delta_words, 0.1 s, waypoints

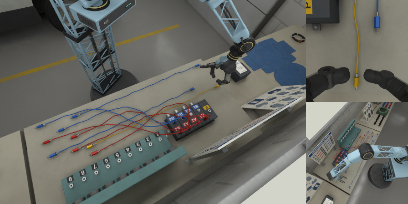R 460 780 566, -12 98 -15, -43 8 90, 22, tips 0 -24 158, 30 123 159, 0 21 160, -30 124 157. Base. Camera 907, 6 89 44, 100 -6 0

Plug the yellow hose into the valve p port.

R right 24 down 10 away 9 tipaway 8 cw 3 tipright 5 open 1t500500500i500503497m500501500 B500500499
